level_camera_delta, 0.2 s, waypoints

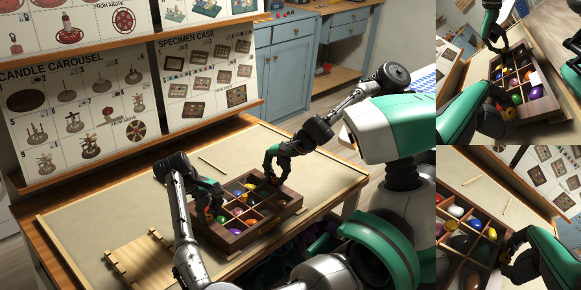R 172 637 911, -1 100 -1, -62 0 79, 19, tips 14 30 124, 23 64 125, 6 64 125, -10 41 57, -22 41 52. L -18 638 746, 0 100 0, -57 0 -82, 19, tips 14 -29 124, 24 -63 125, 6 -64 125, -10 -41 57, -21 -40 52. Base. Camera 709, 0 50 87, 100 -1 0

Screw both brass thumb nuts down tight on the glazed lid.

R501500500500600498485t505513496i499493498m500494498r499502499l500500500 L500500500501603499486t502491498i499505499m499504499r500500500l500499499 B500500500
